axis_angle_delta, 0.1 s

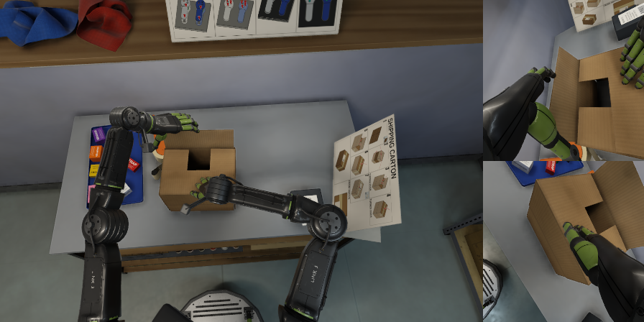R 458 -46 222, -27 -15 -95, 85 43 -31, 31, tips 55 104 74, 27 144 97, 1 157 98, -18 146 97, -40 123 85. L 666 74 307, 0 0 -100, -42 91 0, 96, tips 15 37 106, 21 -130 107, 4 -131 108, -13 -131 104, -31 -125 83. Base. Camera 124 -110 1237, 44 -4 -90, -6 -100 1

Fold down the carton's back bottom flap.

right position: -0.4 -0.1 -0.6; rotation: -0.36 0.93 -0.11 2.3; gripper: 1.6; thumb: 0.0 0.0 0.0; index: 0.0 -0.1 0.0; middle: 0.3 -1.2 1.3; ring: 0.0 -0.1 0.1; little: 0.0 0.0 0.0
left position: 2.0 2.4 -0.7; rotation: 0.00 0.02 1.00 8.9; thumb: 0.0 0.0 0.0; index: 0.1 0.0 0.0; middle: 0.0 0.0 0.0; ring: 0.0 0.0 0.0; little: -0.1 0.1 0.1
base: 0.0 0.0 0.0
